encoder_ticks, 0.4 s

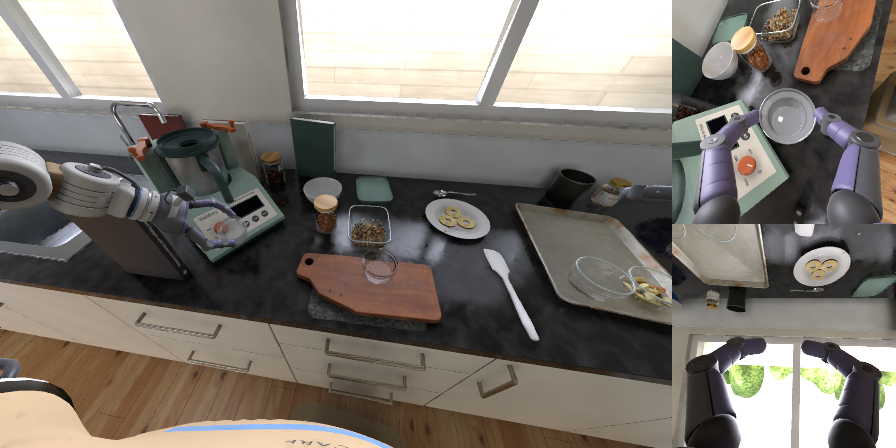R joints 122 71 -95 118 -69 -19 44, 508 -401 345, 82 0 -58, 0 100 0, 36, tips 0 -27 130, 0 26 130. L joints 10 90 -8 119 -47 11 145, 404 359 195, 51 -50 -70, -84 -44 -31, 60, tips 0 43 146, 0 -34 146. Torso joints 588. Base. Head 14 43. Camera 96 21 563, 71 18 -68, 25 -97 0
3438,2852,971,3392,1258,1834,2550,36,0,-27,130,0,26,130,2164,3075,1960,3406,1516,2176,3694,60,0,43,146,0,-34,146,588,0,0,2048,2211,2538

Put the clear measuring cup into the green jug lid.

3436,2853,970,3394,1261,1831,2549,36,0,-27,130,0,26,131,2404,2993,1967,3399,1347,2055,3579,45,0,30,145,0,-16,143,589,0,0,2048,2209,2538
